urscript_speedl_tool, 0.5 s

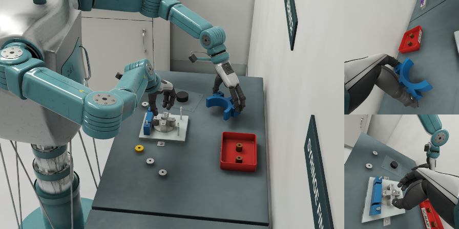R -33 964 1296, 0 100 0, 67 0 74, 35, tips 15 22 124, 24 72 125, 6 72 125. L 190 1003 1396, 0 100 0, -60 0 80, 96, tips 15 13 122, 21 -109 122, 4 -108 124. Base. Camera 1062, 0 61 80, 100 0 0

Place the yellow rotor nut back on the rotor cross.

speedl(in_tool([-0.008, -0.110, -0.001, 0.01, -0.01, -1.37]), a=5) # right
rq_move(160) # right
set_thumb([0.000, 0.000, 0.000]) # right
set_index([0.000, 0.000, 0.000]) # right
set_middle([0.000, 0.000, 0.000]) # right
speedl(in_tool([0.148, 0.021, -0.103, -0.01, 0.01, 0.60]), a=5) # left
rq_move(11) # left
set_thumb([0.002, 0.002, 0.001]) # left
set_index([0.000, 0.000, 0.000]) # left
set_middle([0.000, 0.000, 0.000]) # left
set_base([0.000, 0.000, 0.000])
